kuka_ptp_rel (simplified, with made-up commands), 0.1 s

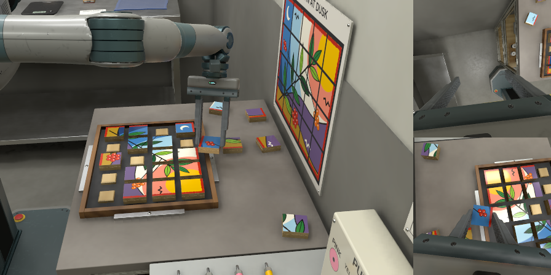R joints 96 24 -111 80 -90 95 -19, 669 -246 66, -10 -39 -91, -96 27 -1, 53. L joints 102 56 -72 108 -74 114 -124, 527 343 311, 0 0 -100, 0 -100 0, 128. Torso joints 671. Base. Camera 569 -1169 673, 8 84 -54, 100 -10 0

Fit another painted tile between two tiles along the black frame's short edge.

R: PTP_REL {A1 -0.75, A2 -0.03, A3 1.51, A4 0.70, A5 4.06, A6 0.02, A7 11.90}
R: GRIP(47.1)
